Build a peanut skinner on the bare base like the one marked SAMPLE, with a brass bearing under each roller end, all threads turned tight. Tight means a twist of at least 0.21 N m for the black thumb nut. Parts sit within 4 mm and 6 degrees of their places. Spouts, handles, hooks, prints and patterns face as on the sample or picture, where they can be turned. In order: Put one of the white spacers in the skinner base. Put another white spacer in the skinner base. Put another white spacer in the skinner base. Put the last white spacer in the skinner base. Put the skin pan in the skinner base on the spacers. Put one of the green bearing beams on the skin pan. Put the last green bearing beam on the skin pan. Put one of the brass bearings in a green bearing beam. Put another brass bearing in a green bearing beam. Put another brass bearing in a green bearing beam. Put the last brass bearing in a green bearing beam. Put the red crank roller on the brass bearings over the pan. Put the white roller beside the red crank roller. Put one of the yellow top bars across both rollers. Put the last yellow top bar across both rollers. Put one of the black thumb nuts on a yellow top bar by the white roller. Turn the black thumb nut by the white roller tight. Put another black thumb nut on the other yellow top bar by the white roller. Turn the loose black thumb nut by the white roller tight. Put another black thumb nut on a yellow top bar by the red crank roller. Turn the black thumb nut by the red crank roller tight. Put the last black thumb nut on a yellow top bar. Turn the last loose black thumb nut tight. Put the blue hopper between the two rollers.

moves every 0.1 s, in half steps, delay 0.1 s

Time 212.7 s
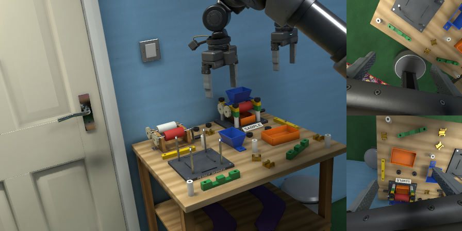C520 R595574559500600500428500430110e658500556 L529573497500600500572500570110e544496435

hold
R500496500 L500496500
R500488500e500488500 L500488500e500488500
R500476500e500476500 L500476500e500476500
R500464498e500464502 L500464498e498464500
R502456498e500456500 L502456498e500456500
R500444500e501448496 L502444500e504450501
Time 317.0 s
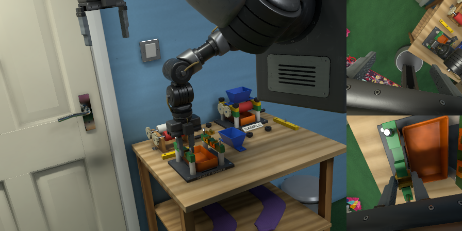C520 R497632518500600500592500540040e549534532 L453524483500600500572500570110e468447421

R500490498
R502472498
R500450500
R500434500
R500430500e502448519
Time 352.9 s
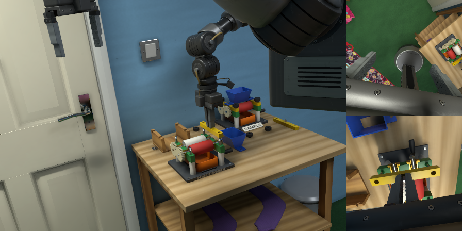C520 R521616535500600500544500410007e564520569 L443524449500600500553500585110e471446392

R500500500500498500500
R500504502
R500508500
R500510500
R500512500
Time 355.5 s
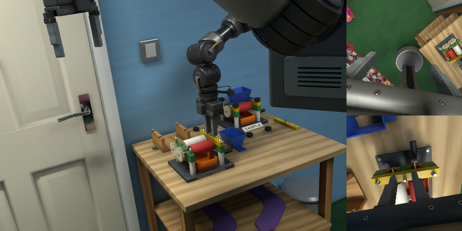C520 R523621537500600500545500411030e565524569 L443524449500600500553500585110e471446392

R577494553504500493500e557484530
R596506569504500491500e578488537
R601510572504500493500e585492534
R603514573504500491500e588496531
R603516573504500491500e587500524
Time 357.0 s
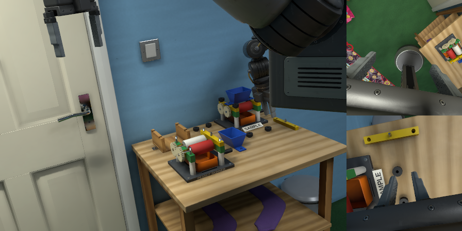C520 R593632588522597511545500411030e621521581 L443524449500600500553500585110e472447392

R584524559506500493500
R567522549503500495500
R546522534503500496500
R526520520503500496500
R512514509
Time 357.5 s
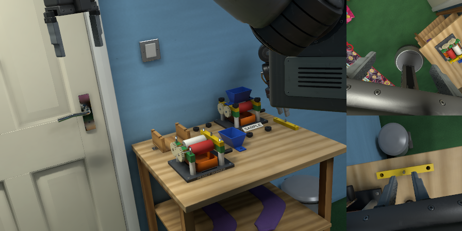C520 R609639599526596513545500411030e627524580 L443524449500600500553500585110e472447392

hold
hold
hold
hold
R500514498
R498528498
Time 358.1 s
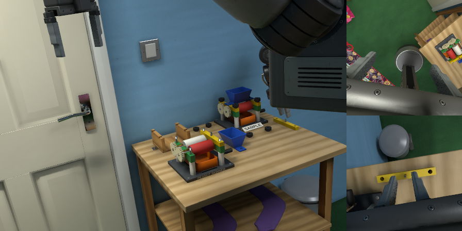C520 R609641599527595514545500411030e626524580 L443524449500600500553500585110e472447392

R498532498
R500522498
R500514500
R500508498
R500504498
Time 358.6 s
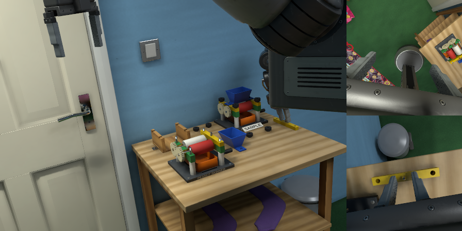C520 R609645599526595514545500411030e623528580 L443524449500600500553500585110e472447392

hold
hold
R500500500500500500470
hold
hold
hold
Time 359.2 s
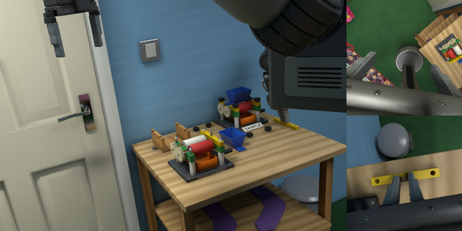C520 R609645599526595514545500411007e623528580 L443524449500600500553500585110e472447392

hold
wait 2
R500496500
R500492500
R498474500
R491456494
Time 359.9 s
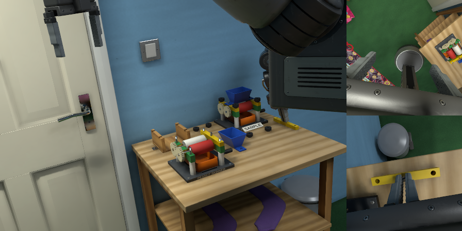C520 R608642599526596514545500411007e624527580 L443524449500600500553500585110e472447392

R468438479
R441432461
R417434448
R406446441
R401454436
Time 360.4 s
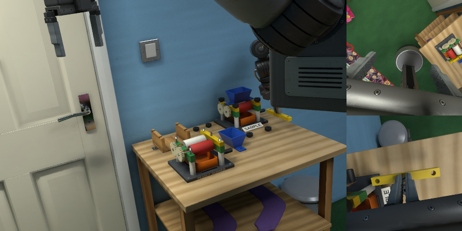C520 R594629590526596514545501411007e621521581 L443524449500600500553500585110e472447392

R400460434e413492506
R400466434e399484503
R400468434e388482497
R398470433e380478489
R398472433e381472483
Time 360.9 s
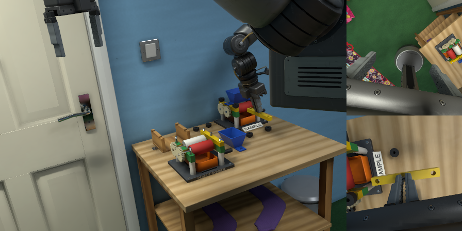C520 R567620572526595514545500411007e596518581 L443524449500600500553500585110e471446392

R398476433e379470474
R400476434e384472467
R398476433e388478458
R400478434e390478450 Le500498500
R396480431e392476442
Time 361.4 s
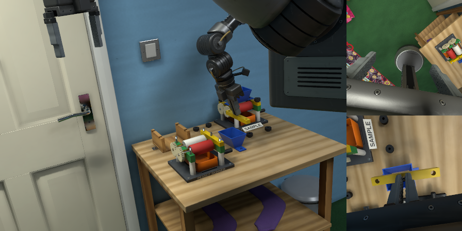C520 R545614557527595513545500411007e567512572 L443524449500600500553500585110e471446392

R398484431e394484439
R394482433e404488433
R396488431e402482422
R396488433e407482417
R396490433e416496415
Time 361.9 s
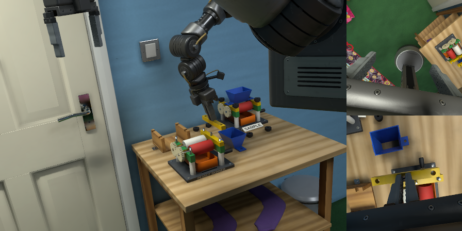C520 R519611540527595514545500411007e542508554 L443524449500600500553500585110e472446392

R398496433e424512412
R403500435e430514407
R415506445
R433512457
R459518473
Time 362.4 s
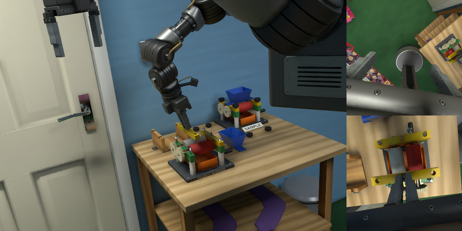C520 R496612524527595513545500411007e527512532 L443524449500600500553500585110e472446392

R479520485
R493516496
hold
hold
hold
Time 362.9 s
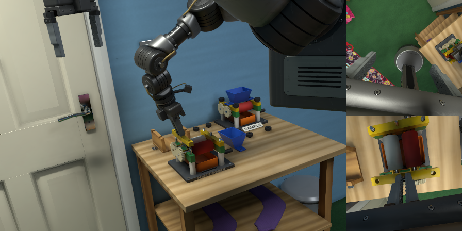C520 R494615523526596513545500411007e525515528 L443524449500600500553500585110e472446392

hold
R502502500
R502506500
R502510500500498500500
R500510500
R500512500
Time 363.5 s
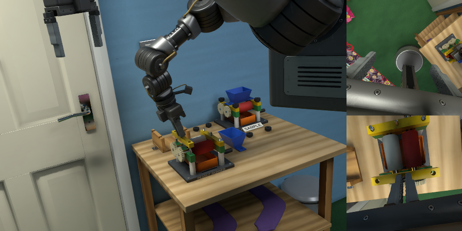C520 R494617523526596514546500411007e525516528 L443524449500600500553500585110e472446392

R500512498
hold
R500502500
hold
hold
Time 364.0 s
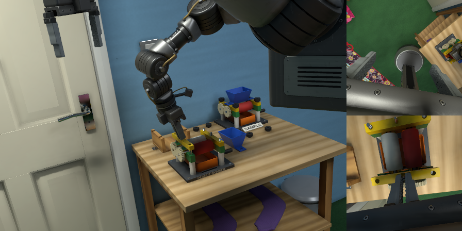C520 R494618523526596514546500411007e525517527 L443524449500600500553500585110e472446392

hold
R500512498
R500524498
R502528500
R500522502
R500512500
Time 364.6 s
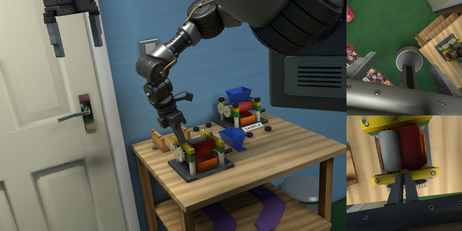C520 R494623523526595514546500411007e524521526 L443524449500600500553500585110e472446392

R500504500
hold
hold
R502500500500500500540
R502500500500500500540
R500500500500500500540
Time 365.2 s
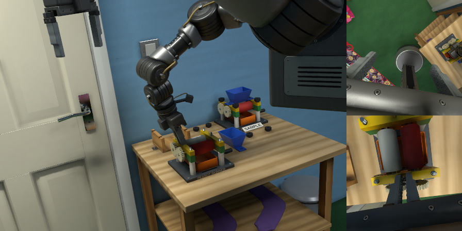C520 R494624523526595514546500411024e524521526 L443524449500600500553500585110e471446392

R500500500500500500526
hold
hold
R504490503500494500500
R507470506500484502500
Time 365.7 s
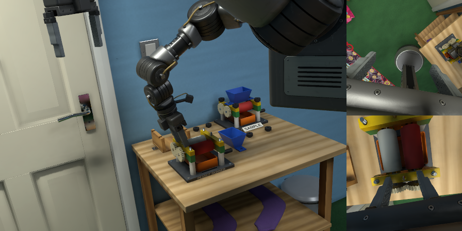C520 R495623523526595514547500412050e525521526 L443524449500600500553500585110e472446392

R515458515497472504500
R527458526497464505500
R540468533497460504500e531446558
R546476536497458504500
R547484539495458503500
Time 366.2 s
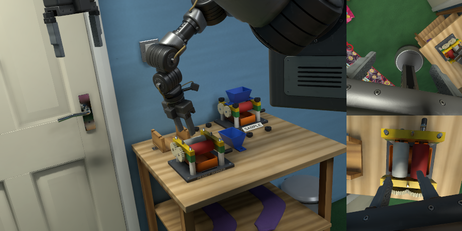C520 R502615530518597519571501429050e531509539 L443524449500600500553500585110e471446392

R547488541495458503500e551482570
R547492541495458503500e555490569
R549496541495458503500e561506568
R549498539496458501500e564506567
R549500539496460501500e563500560
